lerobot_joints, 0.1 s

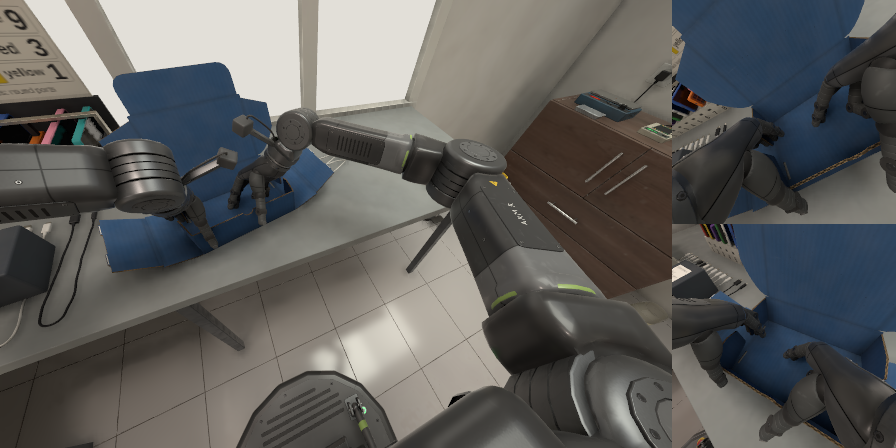R joints 97 31 -85 83 103 -60 37, 556 -17 41, -50 39 -77, 84 43 -32, 96, tips 15 -12 123, 24 106 124, 7 113 124, -10 40 66, -21 39 60. L joints 126 24 -117 106 73 -70 104, 546 76 40, -9 -8 -99, -95 -30 11, 96, tips 15 9 124, 21 -103 125, 5 -104 125, -13 -101 121, -28 -100 105. Torso joints 140. Base. Head -24 40. Camera 183 -35 446, 53 -31 -79, -40 -91 9
{"right_j1.pos": 97.0, "right_j2.pos": 31.2, "right_j3.pos": -85.2, "right_j4.pos": 83.2, "right_j5.pos": 102.8, "right_j6.pos": -59.6, "right_j7.pos": 36.8, "right_grip.pos": 100, "right_thumb_x.pos": 14.8, "right_thumb_y.pos": -12.2, "right_thumb_z.pos": 123.0, "right_index_x.pos": 24.1, "right_index_y.pos": 106.2, "right_index_z.pos": 124.0, "right_middle_x.pos": 7.2, "right_middle_y.pos": 112.8, "right_middle_z.pos": 123.6, "right_ring_x.pos": -9.8, "right_ring_y.pos": 40.1, "right_ring_z.pos": 65.8, "right_little_x.pos": -21.4, "right_little_y.pos": 38.9, "right_little_z.pos": 59.5, "left_j1.pos": 125.7, "left_j2.pos": 24.3, "left_j3.pos": -117.5, "left_j4.pos": 106.1, "left_j5.pos": 73.0, "left_j6.pos": -69.5, "left_j7.pos": 104.3, "left_grip.pos": 100, "left_thumb_x.pos": 14.7, "left_thumb_y.pos": 9.5, "left_thumb_z.pos": 123.5, "left_index_x.pos": 21.1, "left_index_y.pos": -102.8, "left_index_z.pos": 125.0, "left_middle_x.pos": 4.8, "left_middle_y.pos": -104.1, "left_middle_z.pos": 125.3, "left_ring_x.pos": -13.2, "left_ring_y.pos": -101.0, "left_ring_z.pos": 120.9, "left_little_x.pos": -27.6, "left_little_y.pos": -99.7, "left_little_z.pos": 104.8, "t1.pos": 140.5, "forward.pos": 0.0, "left.pos": 0.0, "turn_left.pos": 0.0, "pan.pos": -24.1, "tilt.pos": 40.1}

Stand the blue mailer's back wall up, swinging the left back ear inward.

{"right_j1.pos": 96.8, "right_j2.pos": 30.4, "right_j3.pos": -85.7, "right_j4.pos": 81.9, "right_j5.pos": 103.8, "right_j6.pos": -61.5, "right_j7.pos": 36.6, "right_grip.pos": 100, "right_thumb_x.pos": 14.7, "right_thumb_y.pos": -12.3, "right_thumb_z.pos": 123.1, "right_index_x.pos": 24.2, "right_index_y.pos": 106.3, "right_index_z.pos": 124.0, "right_middle_x.pos": 0.2, "right_middle_y.pos": 108.8, "right_middle_z.pos": 125.6, "right_ring_x.pos": -9.9, "right_ring_y.pos": 40.0, "right_ring_z.pos": 65.7, "right_little_x.pos": -20.6, "right_little_y.pos": 39.0, "right_little_z.pos": 59.4, "left_j1.pos": 125.3, "left_j2.pos": 24.6, "left_j3.pos": -117.2, "left_j4.pos": 105.0, "left_j5.pos": 74.4, "left_j6.pos": -69.1, "left_j7.pos": 102.7, "left_grip.pos": 100, "left_thumb_x.pos": 14.7, "left_thumb_y.pos": 10.5, "left_thumb_z.pos": 123.5, "left_index_x.pos": 21.1, "left_index_y.pos": -104.8, "left_index_z.pos": 124.0, "left_middle_x.pos": 3.9, "left_middle_y.pos": -104.3, "left_middle_z.pos": 125.4, "left_ring_x.pos": -12.2, "left_ring_y.pos": -103.0, "left_ring_z.pos": 121.9, "left_little_x.pos": -27.6, "left_little_y.pos": -102.7, "left_little_z.pos": 103.8, "t1.pos": 139.7, "forward.pos": 0.0, "left.pos": -0.1, "turn_left.pos": 0.0, "pan.pos": -24.1, "tilt.pos": 40.1}
